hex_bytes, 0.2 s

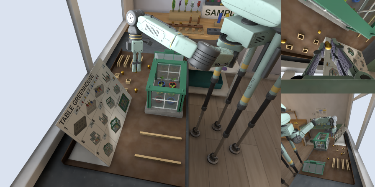R -39 548 775, -4 97 -24, 28 -22 -93, 19. Base. Camera 750, -2 69 72, 100 2 0

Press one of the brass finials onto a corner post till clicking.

8B7A3677D80980B7ACFF0800800800
